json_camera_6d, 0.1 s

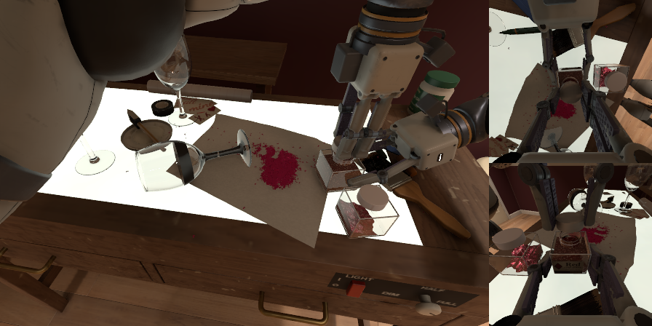R 184 7 429, -91 37 20, -13 -69 71, 56. L 159 -39 378, 2 70 71, 7 71 -70, 36. Camera 332, 0 -72 -69
{"right": {"position": [0.184, 0.007, 0.429], "rotation": [-0.402, -0.621, -0.673, -0.127, -0.690, 0.713], "gripper": 0.056}, "left": {"position": [0.159, -0.039, 0.378], "rotation": [0.997, -0.062, 0.039, 0.071, 0.707, -0.704], "gripper": 0.036}}

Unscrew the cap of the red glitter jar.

{"right": {"position": [0.184, 0.008, 0.430], "rotation": [-0.407, -0.620, -0.671, -0.127, -0.689, 0.714], "gripper": 0.070}, "left": {"position": [0.140, -0.038, 0.370], "rotation": [0.997, -0.013, -0.076, -0.040, 0.749, -0.661], "gripper": 0.026}}
